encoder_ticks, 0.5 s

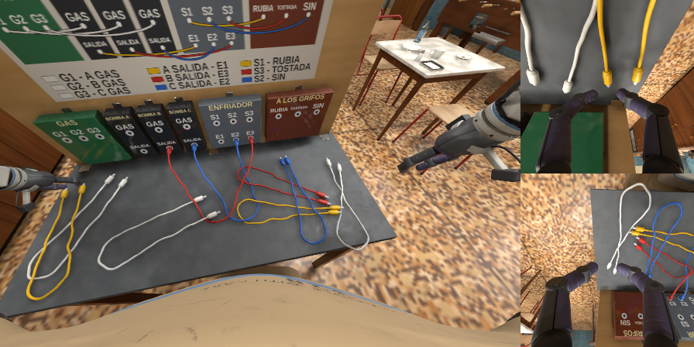R joints 141 61 -122 128 -79 15 53, 344 -365 241, 20 3 -98, -17 99 0, 27, tips 0 -22 146, 0 22 146. L joints 88 81 -111 74 -40 1 12, 409 657 60, 44 12 -89, -27 96 0, 28, tips 0 22 146, 0 -22 146. Torso joints 528. Base. Head 0 54. Camera 91 1 567, 58 0 -81, 0 -100 0
3647,2747,656,3501,1148,2224,2656,27,0,-22,146,0,22,146,3054,2969,782,2889,1590,2059,2183,28,0,22,146,0,-22,146,528,0,0,2048,2047,2663

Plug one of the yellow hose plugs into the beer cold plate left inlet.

3647,2747,656,3501,1148,2224,2656,27,0,-22,146,0,22,146,2967,2916,765,2839,1681,2058,2232,28,0,23,146,0,-22,146,528,0,0,2048,2046,2662
